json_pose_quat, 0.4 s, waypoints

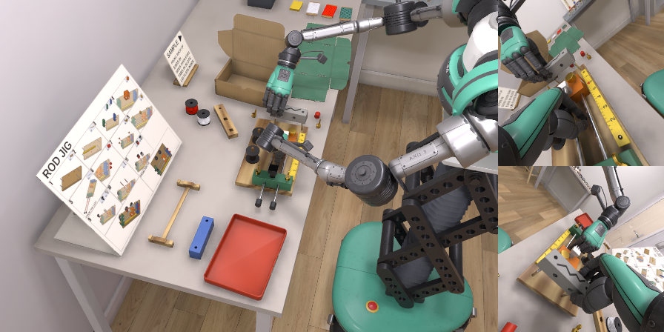R 529 -120 96, 14 11 -98, -5 99 10, 26, tips 16 24 125, 21 66 126, 3 65 125, -13 64 121, -27 61 109. L 489 38 34, 0 0 -100, -4 100 0, 0, tips 15 -40 124, 17 -51 125, 7 -44 68, -10 -42 61, -21 -40 55. Base. Camera 315 1056 1157, 17 -64 -75, -96 -27 1
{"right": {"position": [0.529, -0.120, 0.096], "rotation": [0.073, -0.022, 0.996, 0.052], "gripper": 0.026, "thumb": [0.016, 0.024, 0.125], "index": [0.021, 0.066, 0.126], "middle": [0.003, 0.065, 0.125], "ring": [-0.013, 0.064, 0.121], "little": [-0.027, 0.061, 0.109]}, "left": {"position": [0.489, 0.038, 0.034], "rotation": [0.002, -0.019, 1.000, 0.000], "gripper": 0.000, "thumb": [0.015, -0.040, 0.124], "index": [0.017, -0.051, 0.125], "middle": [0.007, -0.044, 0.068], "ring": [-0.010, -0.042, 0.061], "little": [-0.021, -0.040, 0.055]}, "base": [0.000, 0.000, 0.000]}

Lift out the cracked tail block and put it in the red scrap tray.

{"right": {"position": [0.530, -0.121, 0.106], "rotation": [0.072, -0.023, 0.996, 0.052], "gripper": 0.011, "thumb": [0.015, 0.047, 0.118], "index": [0.020, 0.053, 0.122], "middle": [0.004, 0.059, 0.123], "ring": [-0.013, 0.062, 0.121], "little": [-0.028, 0.062, 0.109]}, "left": {"position": [0.488, 0.040, 0.024], "rotation": [0.000, -0.019, 1.000, 0.002], "thumb": [0.016, -0.044, 0.123], "index": [0.018, -0.047, 0.124], "middle": [0.007, -0.044, 0.069], "ring": [-0.010, -0.041, 0.061], "little": [-0.021, -0.040, 0.056]}}
